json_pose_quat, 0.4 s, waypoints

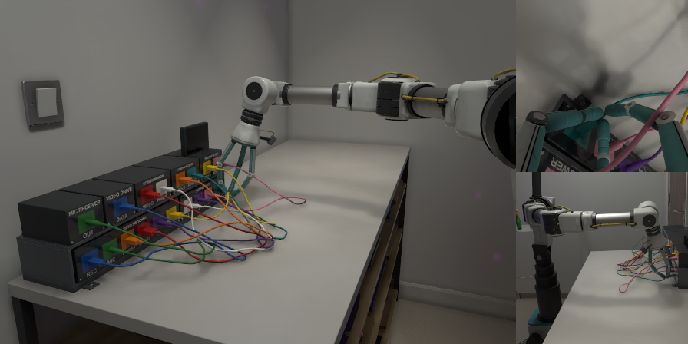R 708 -474 42, 27 13 -95, -28 96 5, 6, tips 0 -5 199, 9 6 201, -9 8 199. Base. Camera 199 549 393, 37 -89 -25, -93 -38 -1
{"arm": {"position": [0.708, -0.474, 0.042], "rotation": [0.145, -0.137, 0.979, 0.046], "gripper": 0.006, "thumb": [0.000, -0.005, 0.199], "index": [0.009, 0.006, 0.201], "middle": [-0.009, 0.008, 0.199]}, "base": [0.000, 0.000, 0.000]}

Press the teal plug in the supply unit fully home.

{"arm": {"position": [0.712, -0.474, 0.042], "rotation": [0.146, -0.137, 0.979, 0.046], "gripper": 0.000, "thumb": [0.000, 0.003, 0.197], "index": [-0.004, -0.002, 0.195], "middle": [-0.001, 0.001, 0.196]}}
